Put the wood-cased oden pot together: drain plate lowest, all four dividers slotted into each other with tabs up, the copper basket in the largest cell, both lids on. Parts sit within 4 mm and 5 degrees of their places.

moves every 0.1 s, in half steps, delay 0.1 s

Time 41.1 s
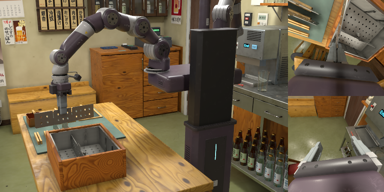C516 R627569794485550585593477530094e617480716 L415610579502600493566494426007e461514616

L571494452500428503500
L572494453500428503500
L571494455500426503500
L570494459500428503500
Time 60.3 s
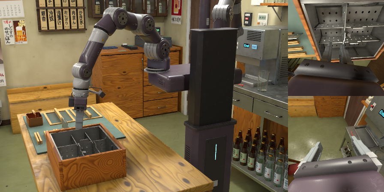C516 R627569794485550585593477530094e617481716 L430622572488599488516490402026e469513609

L443500582474558515500
L441502597482564503500
L444504606488568495500
L447506612489570491500
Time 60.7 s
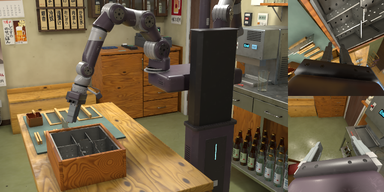C516 R627569794485550585593477530094e617481716 L418622589472594480475473407026e466509620

L450506611492568488500
L459506606501562477500
L471508598509556464500
L478508586513550459500
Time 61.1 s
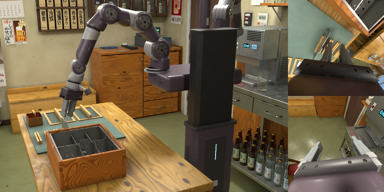C516 R627569794485550585593477530094e617481716 L409624611478597490432477430026e459510630

L486508571512542463500
L489518558508536475500
L490528546504530485500
L496528527502516494500
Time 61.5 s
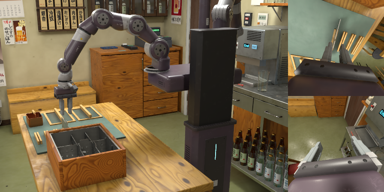C516 R627569794485550585593477530094e617481716 L406628626500600499411500455026e449517638

L498522512
L500510503502502501500
L501502498
L501498498
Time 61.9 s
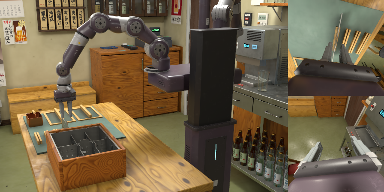C516 R627569794485550585593477530094e617481716 L405631628501600500409501458026e448520638

hold
hold
hold
hold
L501498498
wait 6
L502506501
L500518503
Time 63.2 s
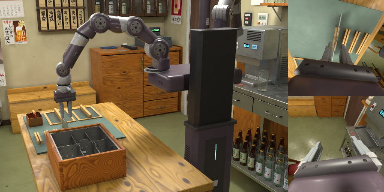C516 R627569794485550585593477530094e617481716 L405631627500600500409501458026e448520638

L500534503498500499500
L502544504
L500546503
L502540501
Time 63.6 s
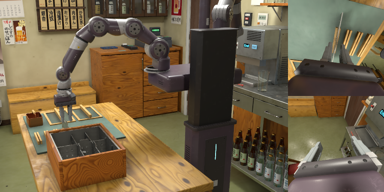C516 R627569794485550585593477530094e617481716 L405638628501600500409501458026e446525638

L503530500
L503520500
hold
hold
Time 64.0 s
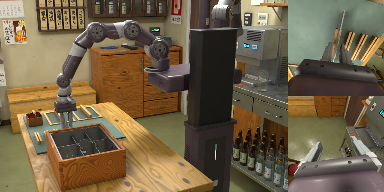C516 R627569794485550585593477530094e617481716 L405645628501600500409501458026e444531638

L502498501
L502498501500500500474
hold
hold
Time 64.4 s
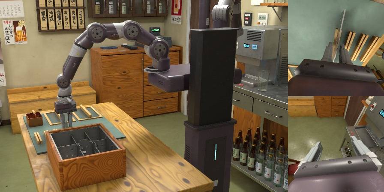C516 R627569794485550585593477530094e617481716 L405645628501600500409501458009e444531638

hold
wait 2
L503486500
L503472500
L501446498
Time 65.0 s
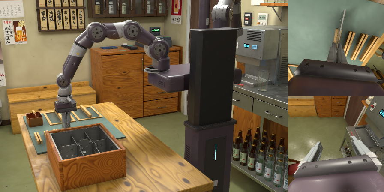C516 R627569794485550585593477530094e617481716 L405644628501600500409501458006e444530638

L503420497500498500500
L507396482500490500500
L513384462502480501500
L522392433502466501500
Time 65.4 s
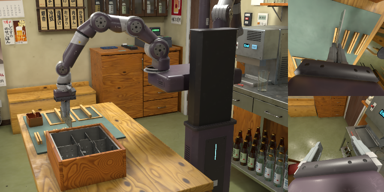C516 R627569794485550585593477530094e617481716 L406627626501600499411500454006e448519638

L532412405502454501500
L543444385503446500500
L548468376502440501500
L553484373499436502500
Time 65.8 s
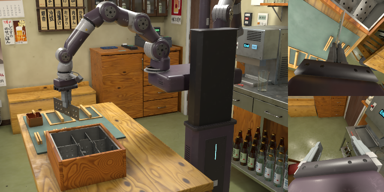C516 R627569794485550585593477530094e617481716 L412612605499600501432501427006e458507629

L559492372500436500500
L563494373502436501500
L566494376500436503500
L572494378497436503500
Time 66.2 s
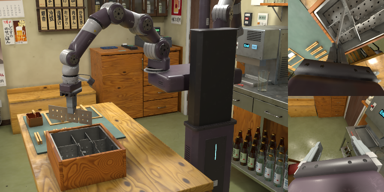C516 R627569794485550585593477530094e617481716 L424610579498600502472501404006e465509615

L575494380497434503500
L572494391499438502500
L566496401499444502500
L556500419499452502500
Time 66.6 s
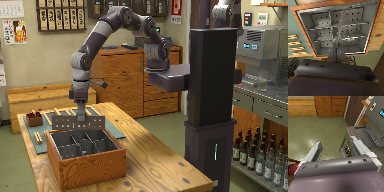C516 R627569793485550585593477530094e617481716 L438610555496600500517501401006e474512603

L542504439497462500500
L528508463497476500500
L514510483497488500500
L505506497
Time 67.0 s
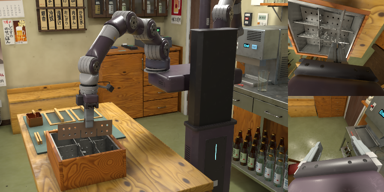C516 R627569793485550585593477530094e617481716 L446612544495600498539500408006e479517596

hold
hold
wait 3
L499496504
hold
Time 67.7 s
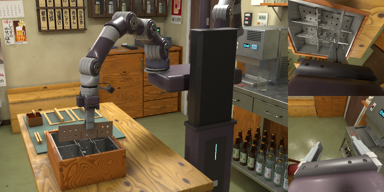C516 R627569793485550585593477530094e617481716 L446613543496600498540500408006e479518595

hold
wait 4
L500508503
L497520503502500501500
L496528505
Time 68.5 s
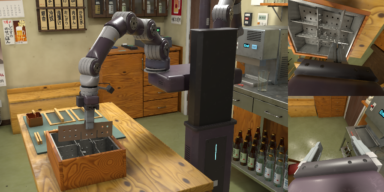C516 R627569793485550585593477530094e617481716 L446613544496600498540500408006e479518595

L496530505
L499524504
L503516505
L506510505
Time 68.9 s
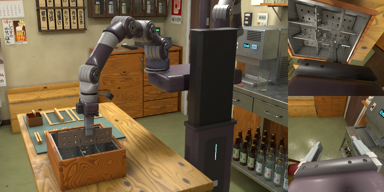C516 R627569793485550585593477530094e617481716 L445620544495600499540501408006e478522594

L505508504500500497500
L503508503502500494500
L499512502504500493500
L499516502502500494500
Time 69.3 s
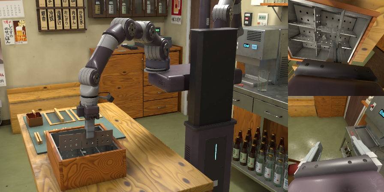C516 R627569793485550585593477530094e617481716 L446622544497600499540500408006e477524593

L499516502
L500514503500500500500
L500512503
hold
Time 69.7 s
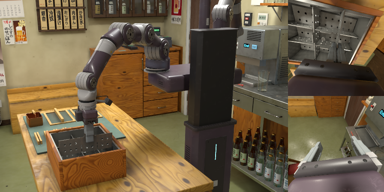C516 R627569793485550585593477530094e617481716 L446626544500600501540500408006e476528592

hold
hold
L500496503
L500498503
L500506503
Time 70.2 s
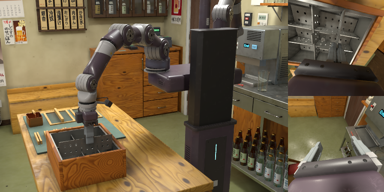C516 R627569793485550585593477530094e617481716 L446628544500600501540501408006e476529592

L500518503
L500534503
L500546503
L500546503
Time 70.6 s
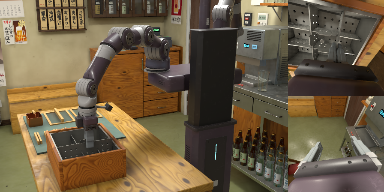C516 R627569793485550585593477530094e617481716 L446633544500600501540501408006e475533591

L502538501
L502524501
L500512503
hold
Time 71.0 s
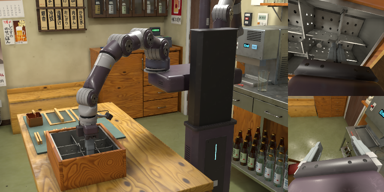C516 R627569793485550585593477530094e617481716 L446641544500600501540501408006e474539590

hold
hold
L500500503500500500520
hold
hold
